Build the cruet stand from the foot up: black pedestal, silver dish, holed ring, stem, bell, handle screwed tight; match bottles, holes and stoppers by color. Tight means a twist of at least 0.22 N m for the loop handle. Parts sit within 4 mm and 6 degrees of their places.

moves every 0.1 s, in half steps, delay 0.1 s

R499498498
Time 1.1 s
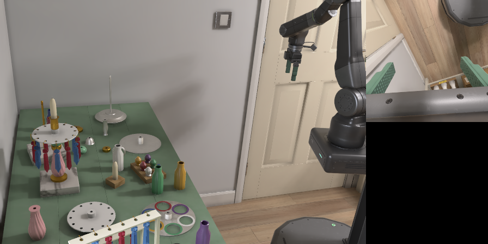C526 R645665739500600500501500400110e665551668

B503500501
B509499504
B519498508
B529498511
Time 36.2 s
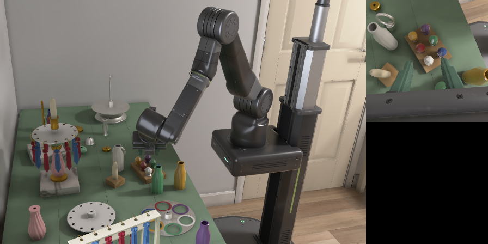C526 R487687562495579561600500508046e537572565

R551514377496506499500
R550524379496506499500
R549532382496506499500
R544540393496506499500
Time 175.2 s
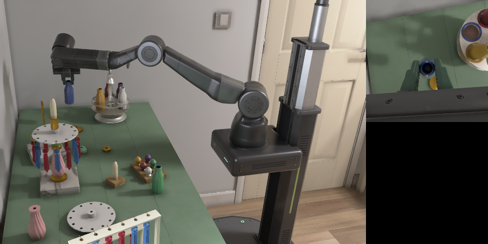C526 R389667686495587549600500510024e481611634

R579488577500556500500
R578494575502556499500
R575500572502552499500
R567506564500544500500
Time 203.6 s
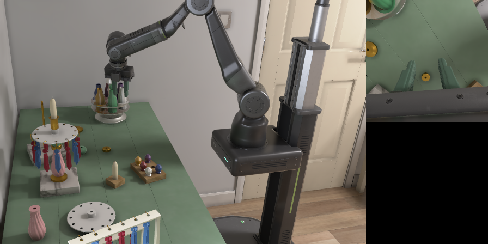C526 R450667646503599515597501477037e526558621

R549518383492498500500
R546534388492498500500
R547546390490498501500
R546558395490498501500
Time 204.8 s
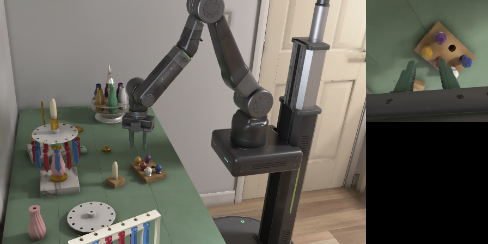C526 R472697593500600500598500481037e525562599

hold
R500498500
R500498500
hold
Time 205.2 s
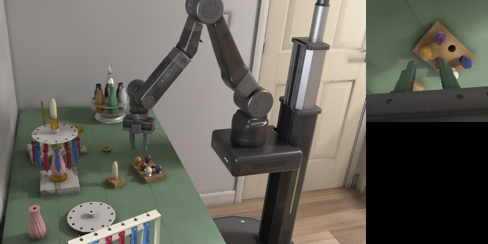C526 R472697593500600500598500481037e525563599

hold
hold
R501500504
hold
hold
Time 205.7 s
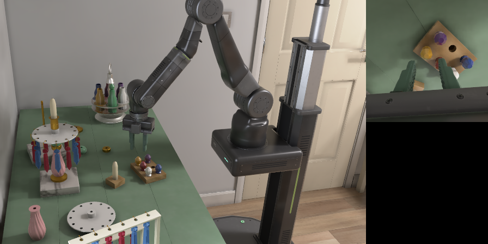C526 R472698593500600500598500481037e524563599

hold
R502506501
R502518501
R501534502
R501546502
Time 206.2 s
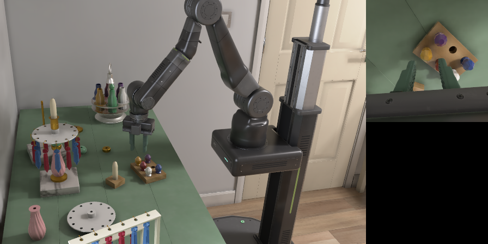C526 R472700593500600500598500481037e522565597

R501548502
R500542500
R500528500
R502516501
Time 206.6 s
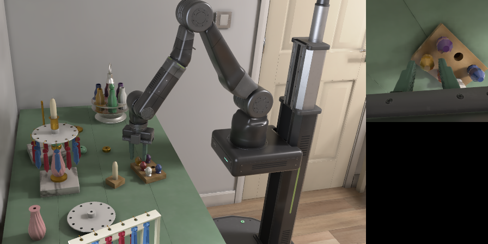C526 R472710593500600500598500481037e515570595

hold
hold
R500498500
hold
hold
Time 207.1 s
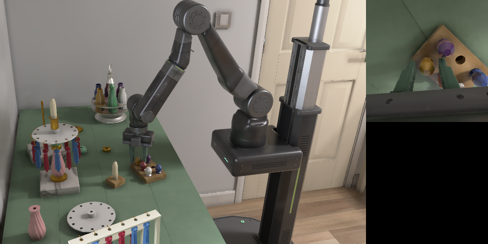C526 R472712593500600500598500481037e515571595

hold
R502498501500500500463
hold
hold
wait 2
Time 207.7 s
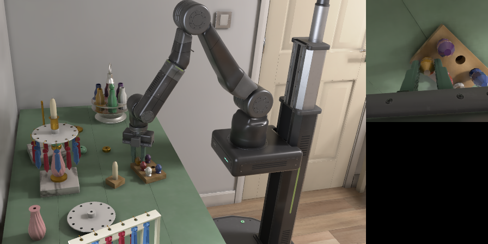C526 R472712593500600500598500481023e515571595

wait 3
R502490499
R502478499
R501462502
R499446504
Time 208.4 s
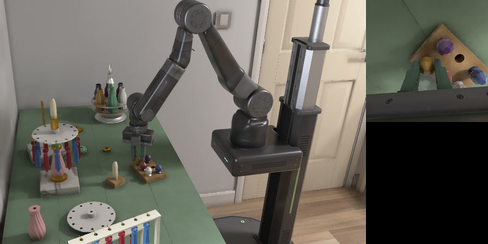C526 R472709593500600500598500481023e518568596

R492434517500504500500
R484432532500510500500
R471438557500518500500
R460448576500524500500
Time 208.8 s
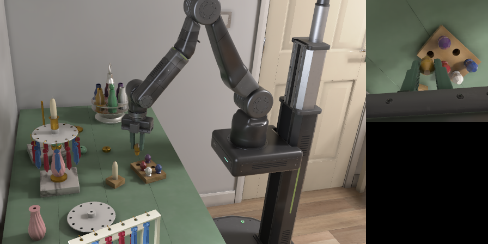C526 R469695598500600500597500476023e525561603

R451458596500530500500
R444462608500534500500
R441466613502534501500
R441466613502534501500
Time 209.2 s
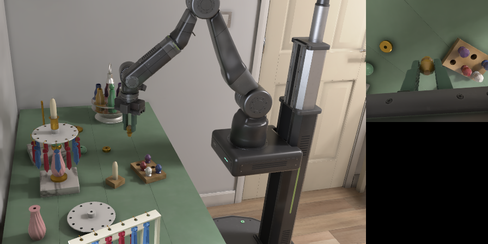C526 R458686619500600499589499454023e522561615

R441466613502536499500
R441466613500536500500
R441468611501534502500
R441466613501534502500
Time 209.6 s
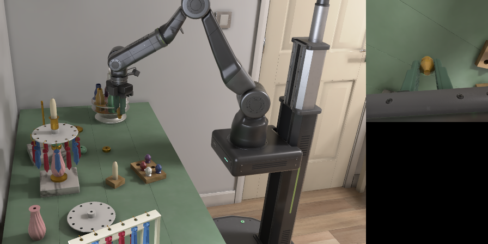C526 R445679644500600499574499433023e516565627

R441466613502536499500
R441466611502536499500
R441466611501536502500
R443468611501534502500
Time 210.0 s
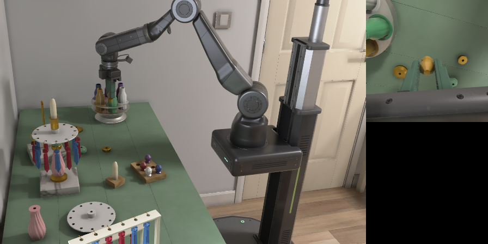C526 R431672669501600500553500415023e507573639

R447472603500532500500
R452478591502530499500
R463488571502524501500
R475496551501516502500
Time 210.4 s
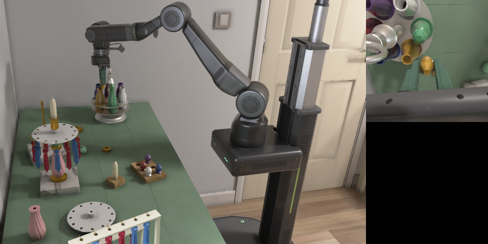C526 R420667690501600500532500405023e499586649

R487500527501508502500
R495504510
R501502502
R502498499500500500500
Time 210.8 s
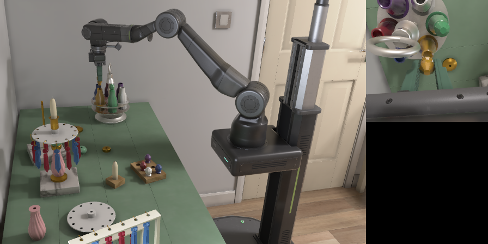C526 R417668696500600500527500404023e497589652

hold
hold
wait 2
R503498497
hold
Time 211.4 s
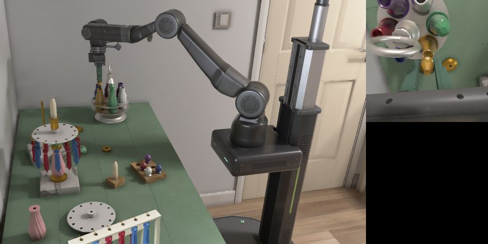C526 R417668696500600500527500404023e496589652

R503496497
hold
hold
hold
R504502499
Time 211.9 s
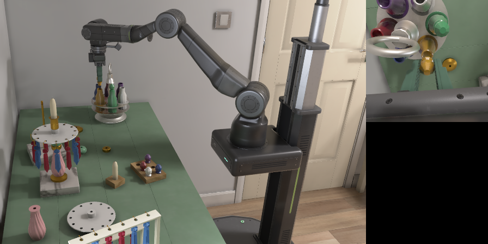C526 R417668695500600500527500404023e497589652

R504510499
R504518499
R501524498
R501526498
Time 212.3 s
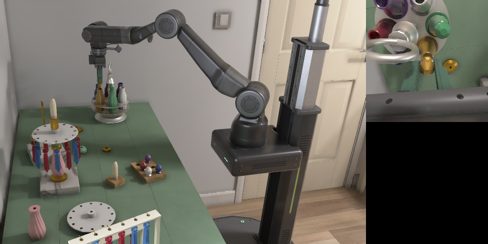C526 R417671695500600500527500404023e496590652

R504524499
R504518499
R502510499
hold
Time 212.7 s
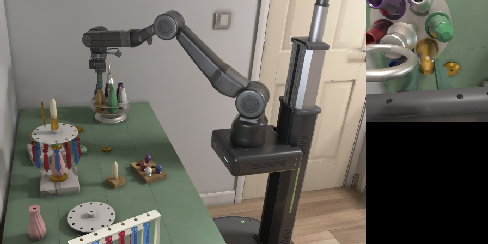C526 R417676695500600500527500404023e495591652

hold
R502500499500500500514
hold
hold
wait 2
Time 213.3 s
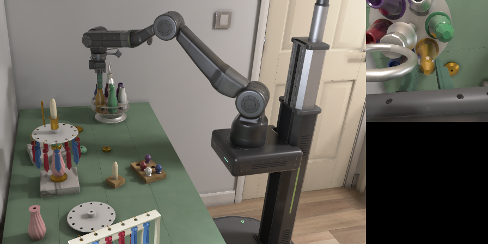C526 R417676696500600500527500404037e495592652

hold
hold
hold
R503490497
R503482497
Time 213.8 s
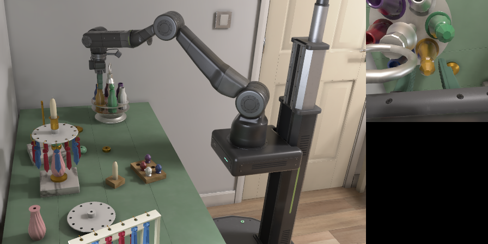C526 R417675695500600500527500404037e495591652

R505466494
R509454489500502500500
R519448473
R531452456500502500500
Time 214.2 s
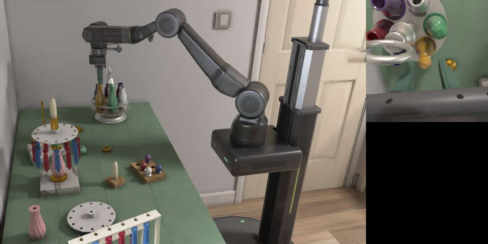C526 R419667693500600500526500403037e498586650

R547462432500504500500
R558476414500504500500
R567486401500504500500
R572494396500506500500
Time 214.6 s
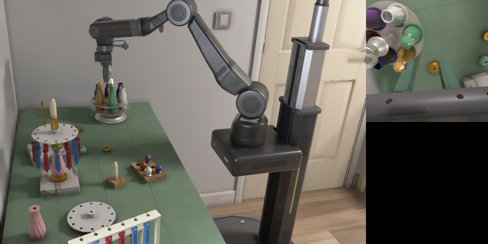C526 R430662676500600500523500403037e510571640

R573498393500506500500
R573498393500504500500
R572498391500504500500
R572498391499504498500
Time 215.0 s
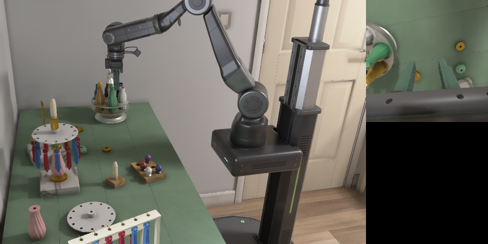C526 R446662652499600501519501402037e525559629

R573500393499504498500
R573500393498506501500
R573506395498506501500
R570516398
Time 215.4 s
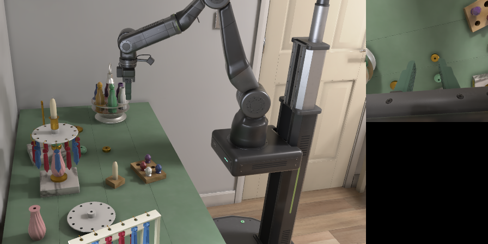C526 R461662629499600500515500401037e538552620

R567532401499504498500
R564544404499506498500
R562554407
R561562409498504501500
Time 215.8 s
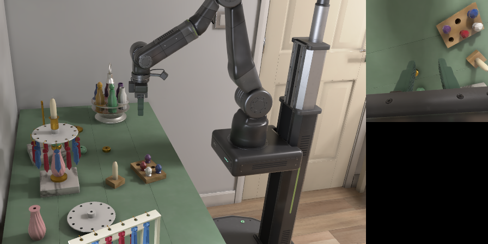C526 R475672608500600501512501401037e543551612

R561566409498506501500
R560568412
R554566420498504501500
R545564433498504501500
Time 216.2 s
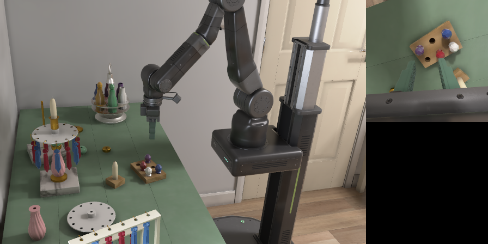C526 R487686589500600501509501400037e542553601

R533554451
R524544468
R512530484
R505518494500502500500
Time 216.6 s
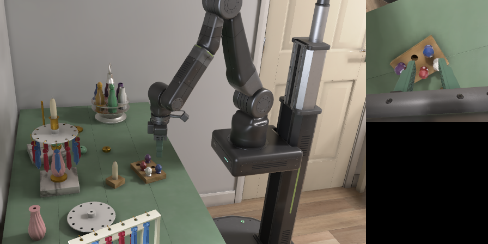C526 R493696581500600500508500400037e538557593

R502508499
hold
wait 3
R499500502
R499500504
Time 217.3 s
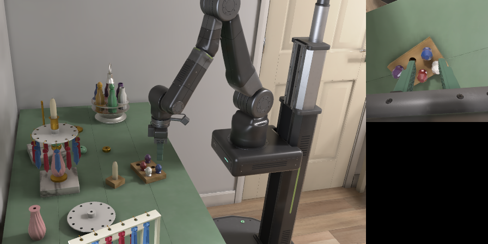C526 R493697581500600500507500400037e537558592

hold
hold
hold
R500508500
R500520500
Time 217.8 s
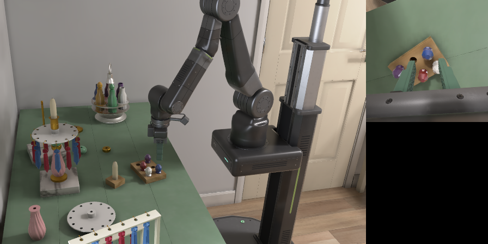C526 R492698582500600500507500400037e536558592

R500536500
R500546500
R500548500
R500542500
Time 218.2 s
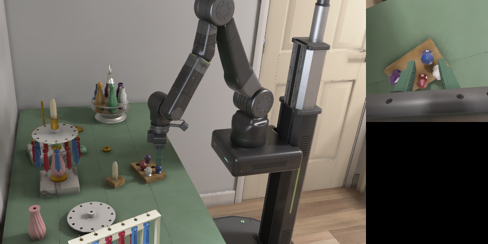C526 R492706581500600500507500400037e529564587

R500528500
R501514502
R502506501
hold
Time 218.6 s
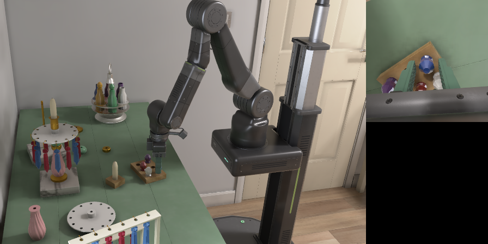C526 R492712581500600500507500400037e526567585

hold
hold
R501498502500500500463
hold
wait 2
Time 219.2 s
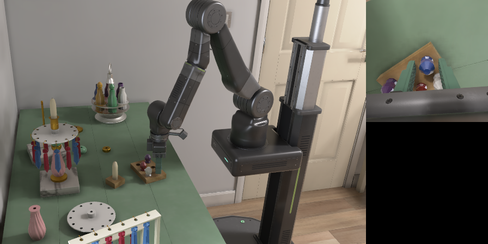C526 R492712581500600500507500400024e526567585

hold
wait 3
R502490501
R502478501
R501462502
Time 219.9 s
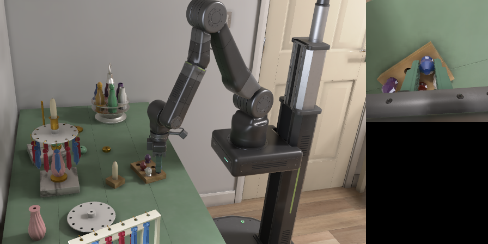C526 R492710581500600500507501400023e527565586

R499446502
R491432511
R481422520
R465420535500504500500
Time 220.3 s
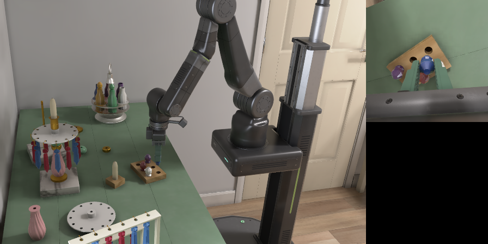C526 R490696583500600500507500400023e536558594

R450422550500506500500
R438426564500506500500
R427428571500506500500
R424428574500506500500
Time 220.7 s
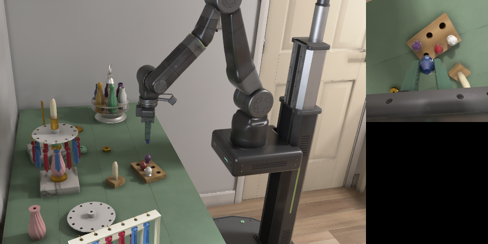C526 R477680596500600500502500400023e539553606

R423428577502508499500
R423430577502508499500
R423434579501506502500
R424446583501506502500
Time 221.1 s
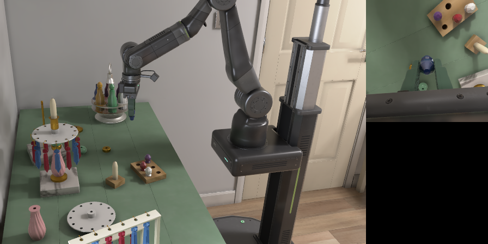C526 R459664613500600500497500400023e536554614

R425458587500508500500
R423472593500508500500
R425484599502506501500
R425494601502506501500
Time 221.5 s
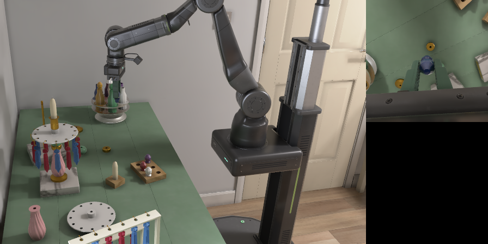C526 R443658633500600500492500400023e525559621

R426498603501508502500
R431498606500508500500
R436498610500506500500
R446498614501506502500
